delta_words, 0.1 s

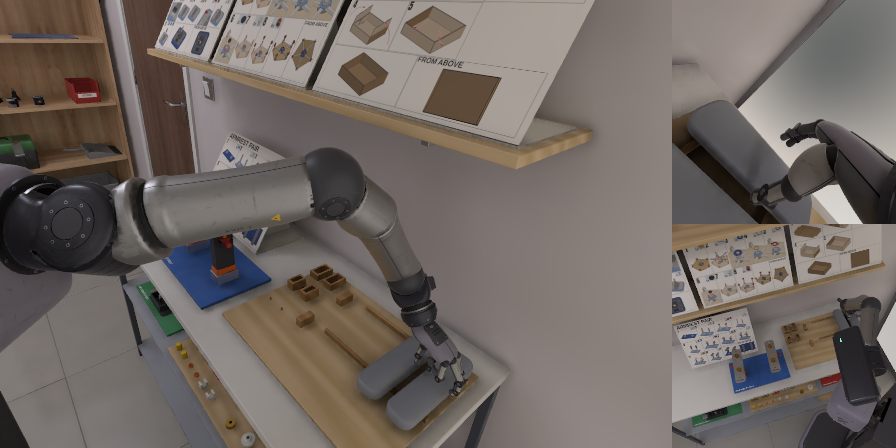R 220 583 511, 0 100 0, 65 0 -76, 71, tips 13 -2 104, 20 81 106, 5 81 105, -8 34 56. Base. Camera 655, 3 47 88, 100 -5 0

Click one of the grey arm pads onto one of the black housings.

R left 1 away 2t500500501i500500500r500500500 B500500500
